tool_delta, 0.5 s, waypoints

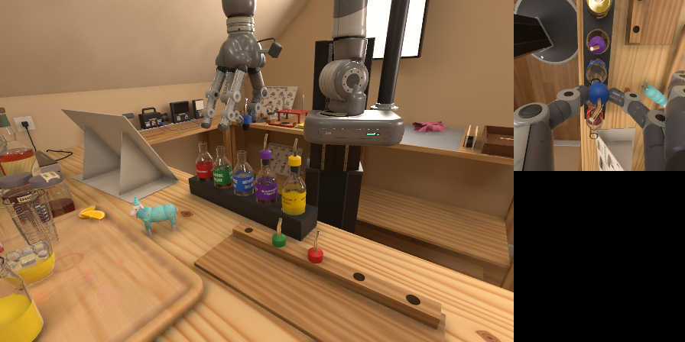R -32 101 623, 0 100 -1, -64 -1 -77, 22, tips 0 -25 175, 30 102 174, 0 21 177, -30 97 176. Base. Camera 373, -1 37 93, 100 3 0

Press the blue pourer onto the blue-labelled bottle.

R474494549500499500485t500519493i500506496m500471487r500501500 B500500500
